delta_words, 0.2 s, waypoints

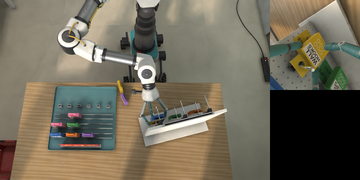R 98 1030 161, 16 77 -62, 75 31 58, 54, tips 0 -36 199, 24 14 198, -31 19 199. Base. Camera 1139, 0 95 30, 100 0 0

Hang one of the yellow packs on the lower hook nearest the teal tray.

R right 0 close 15t500503500i499499500m502495499 B500500500
